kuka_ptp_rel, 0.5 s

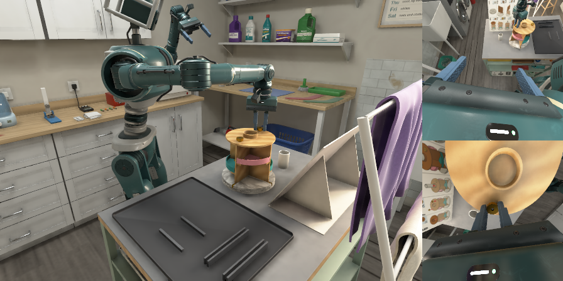R joints 96 35 -98 81 -84 85 147, 538 -191 208, 0 1 -100, -98 20 0, 24. L joints 51 89 19 125 -53 92 -3, 276 283 538, 61 -48 -63, -75 -61 -26, 110. Torso joints 497. Base. Camera 382 -1131 532, -4 93 -37, 100 3 -1

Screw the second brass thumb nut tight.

R: PTP_REL {A1 0.05, A2 0.05, A3 -0.03, A4 0.27, A5 -0.32, A6 -0.14, A7 6.79}
R: GRIP(34.9)
